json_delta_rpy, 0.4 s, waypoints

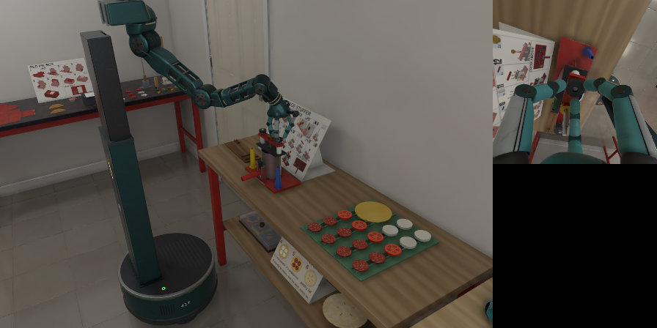R 478 -421 236, 0 0 -100, -97 24 0, 33, tips 0 -25 152, 22 13 152, -21 12 152. Base. Camera -345 -1714 906, 40 79 -46, 88 -48 -5

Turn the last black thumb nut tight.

{"arm": {"position": {"x": 0.5, "y": -0.6, "z": 5.1}, "rotation": {"roll": 0.3, "pitch": 0.0, "yaw": 0.0}, "grip": 0.24, "thumb": {"thumb_x": 0.0, "thumb_y": -1.0, "thumb_z": 0.0}, "index": {"index_x": 1.0, "index_y": 0.0, "index_z": 0.0}, "middle": {"middle_x": -2.0, "middle_y": 1.0, "middle_z": 0.0}}}
